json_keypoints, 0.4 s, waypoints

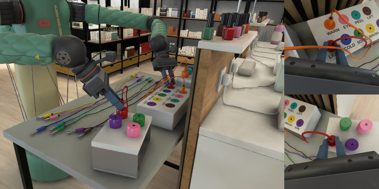R 1003 -274 140, 43 47 -77, 73 -68 0, 21. L 939 130 93, 59 -27 -76, -42 -91 0, 24. Camera 1424 -697 425, -57 72 -39, 77 63 4
{"right": {"points": [951.4, -330.8, 232.7, 988.2, -260.2, 140.6, 1018.2, -287.9, 140.4]}, "left": {"points": [868.8, 162.9, 184.7, 930.1, 110.4, 93.3, 948.3, 150.1, 93.2]}}

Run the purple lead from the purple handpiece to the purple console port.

{"right": {"points": [922.7, -356.5, 284.6, 948.2, -295.1, 182.6, 979.0, -321.7, 182.4]}, "left": {"points": [810.7, 188.5, 259.9, 872.0, 136.4, 168.2, 890.2, 176.1, 168.2]}}
